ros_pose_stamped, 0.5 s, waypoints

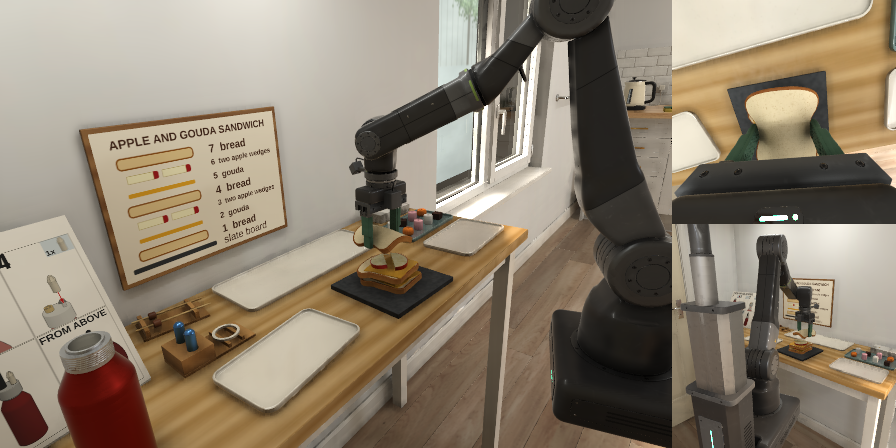R 527 -21 956, 2 -1 -100, -44 -90 0, 71. Base. Camera 247 775 1294, 42 -85 -34, -91 -42 -7
pose: {position: {x: 0.5268, y: -0.0206, z: 0.9564}, orientation: {x: 0.974, y: -0.225, z: 0.009, w: 0.001}}
gripper: {position: 0.0705}
base: {forward: 0.0000, left: 0.0000, turn_left: 0.000}

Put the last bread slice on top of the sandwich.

pose: {position: {x: 0.5067, y: -0.0056, z: 0.9344}, orientation: {x: 0.994, y: -0.112, z: 0.010, w: 0.001}}
gripper: {position: 0.0704}
base: {forward: 0.0000, left: 0.0001, turn_left: 0.000}
